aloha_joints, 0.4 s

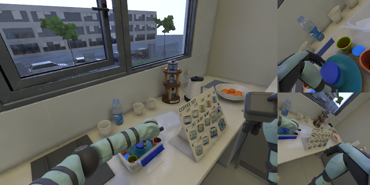R joints 150 66 -94 126 133 -94 117, 363 -79 1212, 0 -1 -100, 100 0 0, 81, tips 13 -10 103, 18 89 104, 3 90 105. L joints 66 30 -52 56 59 -108 133, 648 262 822, 2 1 -100, -46 -89 -2, 67, tips 12 1 104, 18 -79 105, 3 -79 106. Torso joints 237. Base. Camera 153 36 1394, 83 36 -43, 38 -92 -5
[1.144, 0.530, -0.900, 0.986, 1.033, -1.892, 2.315, 0.83, 0.012, 0.001, 0.104, 0.018, -0.079, 0.105, 0.003, -0.079, 0.106, 2.622, 1.151, -1.637, 2.204, 2.315, -1.639, 2.045, 1.00, 0.013, -0.010, 0.103, 0.018, 0.089, 0.104, 0.003, 0.090, 0.105, 0.237, 0.000, 0.000, 0.000]

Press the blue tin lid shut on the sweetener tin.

[1.156, 0.545, -0.872, 1.022, 1.064, -1.954, 2.327, 0.83, 0.012, 0.001, 0.104, 0.017, -0.078, 0.105, 0.003, -0.080, 0.106, 2.621, 1.151, -1.637, 2.204, 2.315, -1.639, 2.045, 1.00, 0.013, -0.010, 0.103, 0.018, 0.089, 0.104, 0.003, 0.090, 0.105, 0.237, 0.000, 0.000, 0.000]
